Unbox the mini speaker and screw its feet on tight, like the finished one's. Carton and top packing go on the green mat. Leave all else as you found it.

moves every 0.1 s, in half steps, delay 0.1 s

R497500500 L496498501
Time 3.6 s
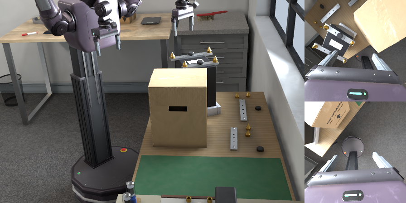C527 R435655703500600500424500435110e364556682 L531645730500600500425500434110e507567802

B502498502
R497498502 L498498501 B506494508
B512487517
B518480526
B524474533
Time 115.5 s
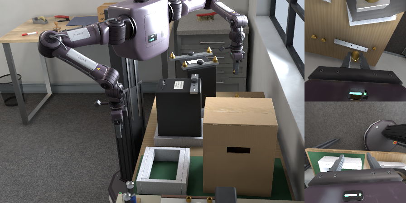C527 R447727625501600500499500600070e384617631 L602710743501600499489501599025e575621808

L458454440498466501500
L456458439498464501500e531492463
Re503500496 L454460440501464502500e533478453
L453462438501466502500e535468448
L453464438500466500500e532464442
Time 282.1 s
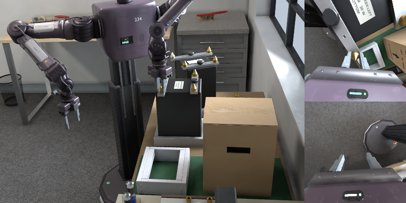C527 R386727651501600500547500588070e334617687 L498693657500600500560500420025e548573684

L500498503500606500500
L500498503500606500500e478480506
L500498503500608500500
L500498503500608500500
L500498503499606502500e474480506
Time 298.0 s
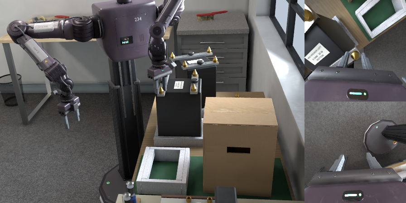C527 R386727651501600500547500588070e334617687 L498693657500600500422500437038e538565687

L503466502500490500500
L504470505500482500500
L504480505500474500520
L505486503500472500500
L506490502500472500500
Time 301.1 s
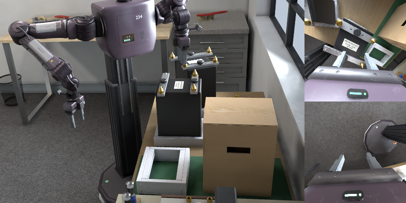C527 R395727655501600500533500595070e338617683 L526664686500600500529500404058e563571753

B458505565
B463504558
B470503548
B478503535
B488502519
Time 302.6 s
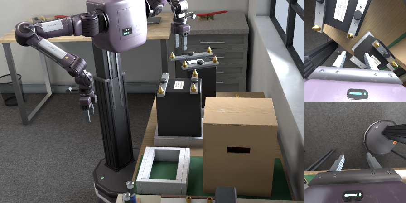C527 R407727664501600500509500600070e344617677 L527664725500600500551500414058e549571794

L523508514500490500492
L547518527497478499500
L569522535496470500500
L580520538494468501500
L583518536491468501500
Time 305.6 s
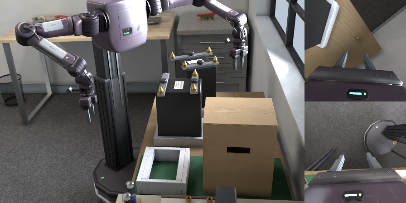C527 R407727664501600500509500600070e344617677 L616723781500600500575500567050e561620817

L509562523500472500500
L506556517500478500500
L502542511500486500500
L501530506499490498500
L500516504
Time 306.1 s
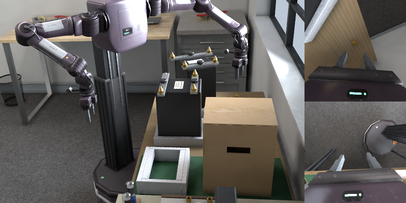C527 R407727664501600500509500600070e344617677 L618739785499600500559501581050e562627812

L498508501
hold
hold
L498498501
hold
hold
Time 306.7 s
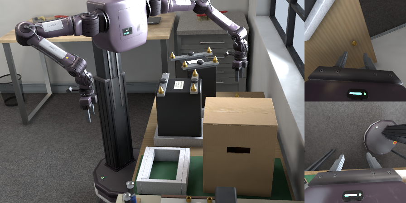C527 R407727664501600500509500600070e344617677 L618741786500600500558500582050e563627812

hold
L497498499
L496496498
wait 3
R498504501 L497504502
R498516501e501518497 L497516502e504516495
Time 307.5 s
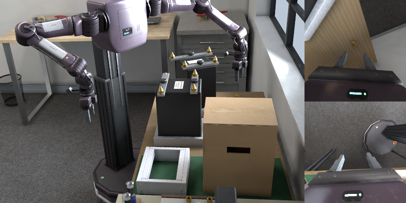C527 R407728664501600500509500600070e345617677 L618741786500600500558500582050e562627812

R497532502e500536500 L498530501e502532496
R497544502e501544497 L499542498e501546495
R498546501e505538490 L497544499e502544492
R499538498e505532490 L498536501e503536493
R497534499e502534496 L498532501e502534496
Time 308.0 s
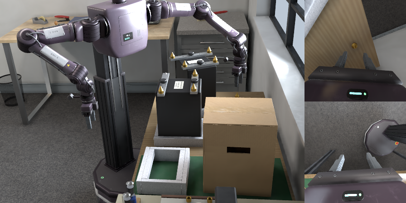C527 R407738664500600500509500600070e345627676 L618752785500600500558500582050e563637811

R498532501e500534500 L498530501e502534499
R498534501e502538499 L498534501e501538497
R498534501e500538500 L498532501e502538499
R498524501e497536507 L498522501e499530503
L498506501e502518503
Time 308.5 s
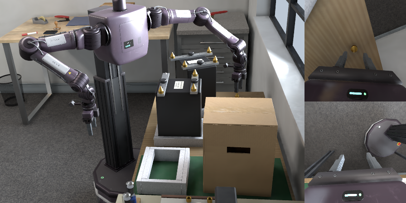C527 R407747664501600500509500600070e344637677 L618761786500600500558500582050e563647812

Le502504499
hold
hold
hold
L496508500500500500488
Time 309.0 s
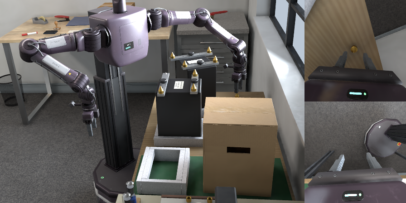C527 R407747664501600500509500600070e344638677 L618761785500600500558500582050e563647812

L493516500
L490524499502500499500
L490530499
L493530500
L497526499
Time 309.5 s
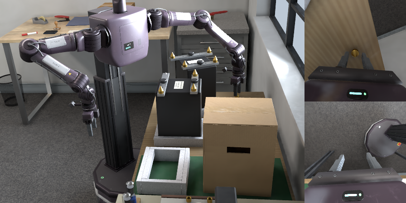C527 R407747664501600500509500600070e344638677 L616768785500600501558499582038e563650810

L497520499
L498514501
hold
L497500499500500500500
L498498501500500500462
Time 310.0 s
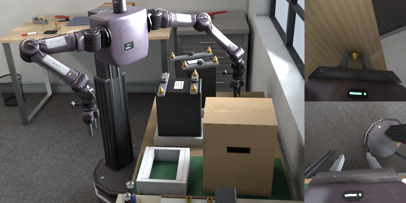C527 R407747664501600500509500600070e344638677 L616771785500600501558500582038e563653808

hold
hold
hold
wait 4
R497494499e501494495 L497494499
R497482499e502482496 L497482499e501486495
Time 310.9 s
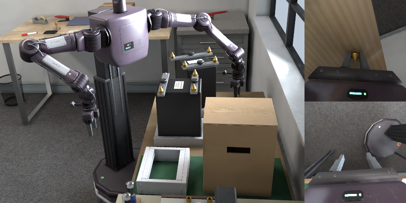C527 R407747664501600500509500600070e344637677 L616771785500600501558500582025e563652808

R498468501e502468496 L500466500e500468493
R498456501e501454495 L498452501e501456495
R497448502e501452497 L498444501e502450499
R498444501e499452503 L498442501e501450502
R498448501e500454500 L497448499e502454499
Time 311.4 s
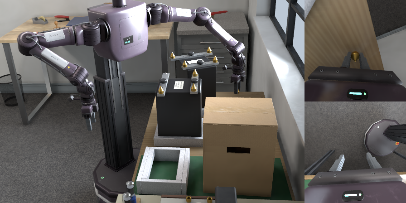C527 R407736664501600500509500600070e344626678 L616760785500600501558500582025e563640808

R497456499e502458496 L497454499e502458496
R497468499e504462491 L498466501e502466492
R497484499e504474488 L498482501e501480490
hold
hold
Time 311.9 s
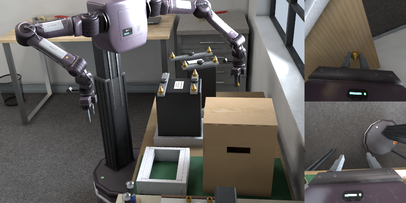C527 R407727664500600500509500600070e344617677 L616751785500600500558500582025e563632807

hold
hold
L498468501500498500500
L496440498500496500500
R498500501 L486428485500486500500
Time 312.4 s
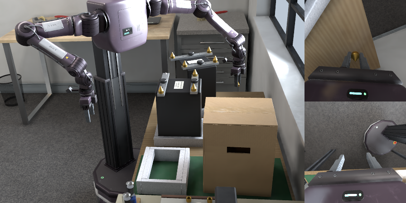C527 R407727664500600500509500600070e344617677 L616747785500600501557499582025e563629811

L477426474500474500500
L476422468498468501500
L473424467498466501500
L473424467500466500500
L475422466500468500500
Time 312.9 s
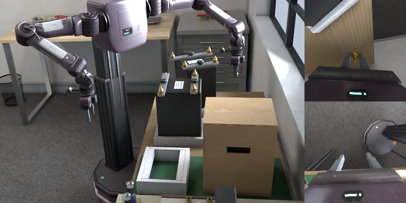C527 R407727664500600500509500600070e344617677 L610727778500600500533500594025e560622820

L473418463498468501500
L470416462497468499500
L469416460495468499500
L467418462492468498500
L462422460492468498500
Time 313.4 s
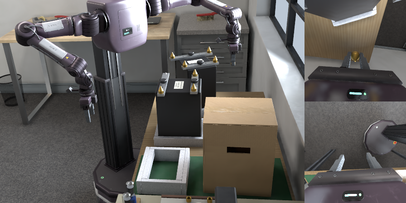C527 R407727664500600500509500600070e344617677 L603705767502600497503503600025e557618826

L456426459490468499500
L450430456488468500500e492486510
L442436456489470502500e494478506
L437442454490470504500e498474497
L432450455493468507500e501474495
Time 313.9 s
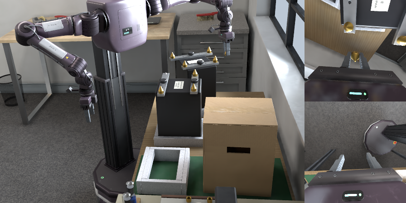C527 R407727664501600500509500600070e345617677 L590686755505599488474513596025e555613829

L426460456495468508500e504472488
L422468456498468508500e508468479
L420474457501468509500e512466469
L417480460504468510500e513456459
L417486460507468507500e513446452
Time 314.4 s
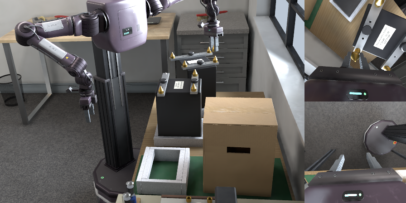C527 R407727664501600500509500600070e344617677 L569676743503599487445512583025e557604822

L418490461509468506500e511444442
L416496462509468506500e510450435
L414498463508468505500e504446430
L414500463507468503500e501450425
L414504463507468503500e502464419
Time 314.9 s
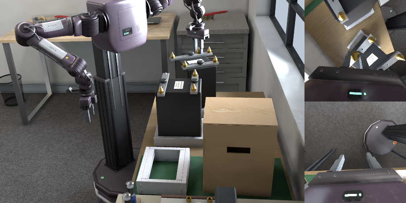C527 R407727664501600500509500600070e344617677 L546675732501600496423504563025e559589804

L414508463505466504500e502476419
L414510463504466502500
L413512462501466502500
L413516462501464502500
L417518464501466502500e484498409
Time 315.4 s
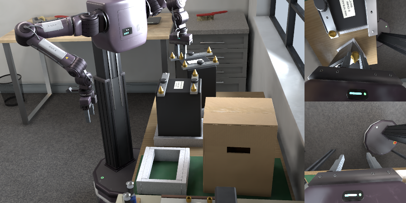C527 R407727664501600500509500600070e344617677 L522678721500600500407500536025e558585779

L425520469500470500500e481500415
L439522476498476501500e482506432
L455522483498482501500e485512446
L472520489498488501500
L484516493500492500500
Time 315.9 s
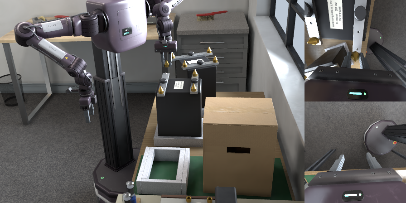C527 R406727664501600500509500600070e344617677 L505684713500600500401500513025e553587761

L493512500500496500500
L497508502
hold
hold
hold
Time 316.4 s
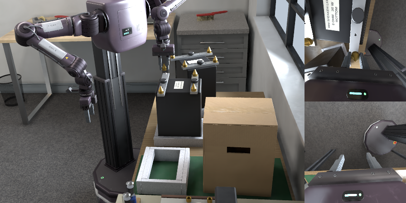C527 R407727664501600500509500600070e344617677 L504687712500600500401500511025e553588759

hold
L502498503
L503500505
hold
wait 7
L503500505
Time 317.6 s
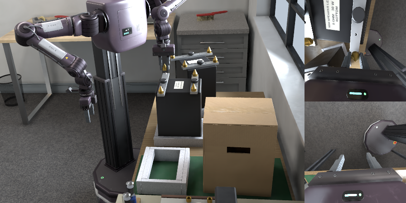C527 R407727664501600500509500600070e344617677 L504687712500600500401500511025e553588759

L504504507
L505510509
L504514507
L503516505
L501516502
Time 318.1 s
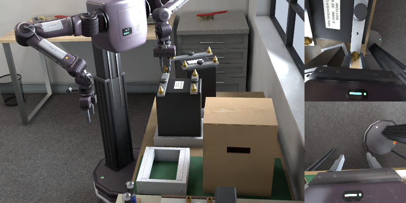C527 R407727664501600500509500600070e344617677 L505690713500600500401500511025e554590760

L499512503
L499508503
hold
hold
hold
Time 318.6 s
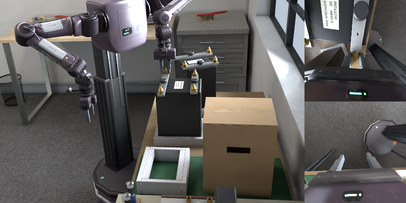C527 R407727664501600500509500600070e344617677 L505693713500600500401500511025e554591759

L500498504500542500500
L500498504500586500500e489480497
L500498504500600500500
L500498504500600500500
L500498504498602501500e487480498
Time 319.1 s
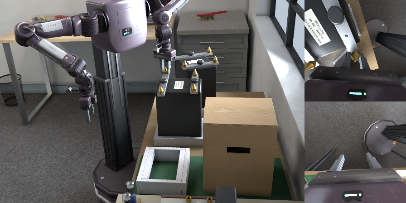C527 R406727664501600500509500600070e344617677 L505693713500600500431500572025e552588758

L499498505498602501500
L500498504500602500500
L500498504500602500500e486480497
L500498504500600500500
L500498504500600500500
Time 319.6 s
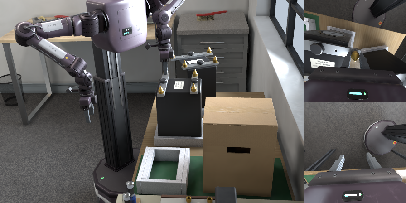C527 R407727664501600500509500600070e344617677 L505693713500600500520500598025e549582758

L500498504498602501500e483478499
L500498504498602501500
L500498504499602498500
L500498504498602501500e483480499
L500498504498602501500
